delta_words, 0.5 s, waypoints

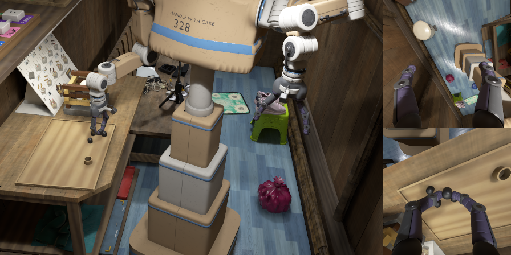R -315 1041 1420, 0 100 0, -44 0 -90, 14, tips 0 -16 145, 0 15 145. L 308 646 970, 0 100 0, -92 0 39, 126, tips 0 75 146, 0 -74 147. Base. Camera 1113, 4 57 82, 100 -7 0

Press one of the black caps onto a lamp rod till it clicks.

R left 85 up 87 away 141 ccw 3 close 14t500523489i500467481 L right 0 B500500500
